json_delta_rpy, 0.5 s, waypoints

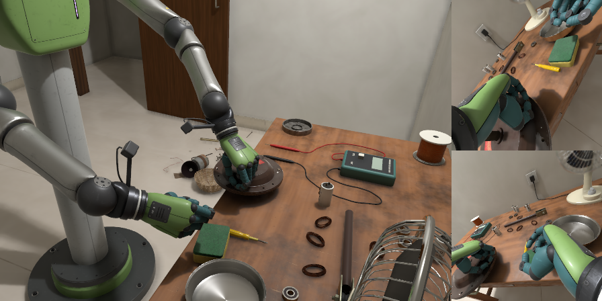R 731 -153 821, 8 86 -50, 100 -7 3, 5, tips 18 33 107, 18 61 108, 6 44 74, -10 40 66, -22 39 59. L 721 15 765, 9 -3 -100, -94 33 -9, 0, tips 18 -35 106, 19 -54 108, 7 -44 66, -10 -41 60, -22 -41 54. Camera 1103 -648 1318, -47 73 -50, 84 54 1

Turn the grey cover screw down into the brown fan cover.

{"right": {"position": {"x": 0.1, "y": 0.1, "z": 0.0}, "thumb": {"thumb_x": 0.1, "thumb_y": -0.8, "thumb_z": 0.0}, "index": {"index_x": 0.0, "index_y": 0.4, "index_z": -0.1}, "middle": {"middle_x": -0.1, "middle_y": -0.1, "middle_z": -0.3}, "ring": {"ring_x": -0.1, "ring_y": 0.0, "ring_z": 0.1}, "little": {"little_x": 0.3, "little_y": 0.0, "little_z": -0.1}}, "left": {"position": {"x": -1.2, "y": 2.4, "z": -1.4}, "rotation": {"roll": 0.1, "pitch": 0.3, "yaw": 34.1}, "thumb": {"thumb_x": -0.1, "thumb_y": -3.1, "thumb_z": 0.0}, "index": {"index_x": 0.1, "index_y": -0.9, "index_z": -1.1}, "middle": {"middle_x": -1.0, "middle_y": 0.0, "middle_z": 7.9}, "ring": {"ring_x": 0.0, "ring_y": 1.1, "ring_z": 7.0}, "little": {"little_x": 0.8, "little_y": 2.0, "little_z": 5.8}}}
